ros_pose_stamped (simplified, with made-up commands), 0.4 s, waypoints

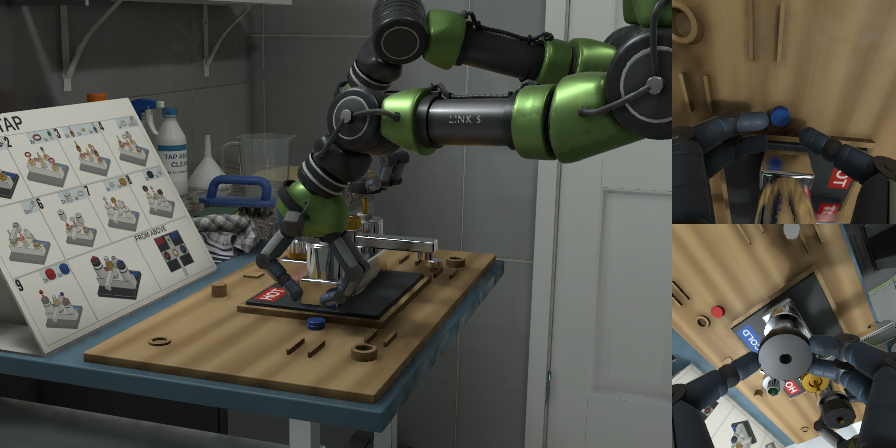R 479 -77 151, -1 -1 -100, -89 46 1, 39, tips 0 -28 129, 12 29 131, -12 28 130. L 469 140 45, 0 0 -100, 100 0 0, 26, tips 0 22 129, 12 -22 131, -12 -21 130. Base. Camera 52 1174 379, 34 -92 -21, -94 -35 0
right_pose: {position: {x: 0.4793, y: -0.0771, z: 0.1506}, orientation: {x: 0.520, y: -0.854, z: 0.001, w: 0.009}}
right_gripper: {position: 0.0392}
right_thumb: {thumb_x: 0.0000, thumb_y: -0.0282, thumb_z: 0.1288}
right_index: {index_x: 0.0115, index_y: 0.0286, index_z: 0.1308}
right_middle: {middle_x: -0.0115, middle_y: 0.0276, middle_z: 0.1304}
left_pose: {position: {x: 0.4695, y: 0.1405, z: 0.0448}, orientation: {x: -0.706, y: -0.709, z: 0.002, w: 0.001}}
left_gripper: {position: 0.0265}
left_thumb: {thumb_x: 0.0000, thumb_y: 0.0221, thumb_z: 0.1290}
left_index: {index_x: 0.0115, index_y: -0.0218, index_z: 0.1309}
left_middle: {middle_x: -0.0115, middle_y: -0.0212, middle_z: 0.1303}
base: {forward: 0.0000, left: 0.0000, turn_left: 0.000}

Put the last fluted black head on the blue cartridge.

right_pose: {position: {x: 0.4792, y: -0.0770, z: 0.1375}, orientation: {x: 0.520, y: -0.854, z: 0.001, w: 0.014}}
right_gripper: {position: 0.0247}
right_thumb: {thumb_x: 0.0000, thumb_y: -0.0229, thumb_z: 0.1271}
right_index: {index_x: 0.0115, index_y: 0.0229, index_z: 0.1294}
right_middle: {middle_x: -0.0115, middle_y: 0.0243, middle_z: 0.1295}
left_pose: {position: {x: 0.4696, y: 0.1406, z: 0.0447}, orientation: {x: -0.705, y: -0.709, z: 0.002, w: 0.001}}
left_gripper: {position: 0.0262}
left_thumb: {thumb_x: 0.0000, thumb_y: 0.0220, thumb_z: 0.1291}
left_index: {index_x: 0.0115, index_y: -0.0219, index_z: 0.1310}
left_middle: {middle_x: -0.0115, middle_y: -0.0209, middle_z: 0.1296}
base: {forward: 0.0001, left: -0.0001, turn_left: 0.000}
